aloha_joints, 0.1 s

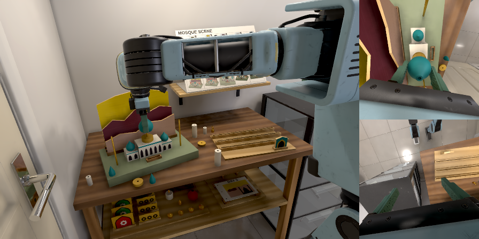R joints 100 38 -82 125 -86 97 -93, 341 -132 279, 0 0 -100, 0 100 0, 110. L joints 100 78 -103 84 -88 77 -89, 415 569 157, -1 -1 -100, -100 8 0, 54. Torso joints 504. Base. Camera -337 633 513, 88 -23 -41, -28 -96 -5
[1.739, 1.356, -1.790, 1.460, -1.543, 1.336, -1.553, 0.49, 1.754, 0.667, -1.426, 2.186, -1.495, 1.689, -1.618, 1.00, 0.504, 0.000, 0.000, 0.000]

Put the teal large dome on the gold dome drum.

[1.693, 1.343, -1.800, 1.444, -1.543, 1.277, -1.557, 0.40, 1.754, 0.668, -1.425, 2.188, -1.494, 1.690, -1.617, 1.00, 0.504, 0.000, 0.000, 0.000]
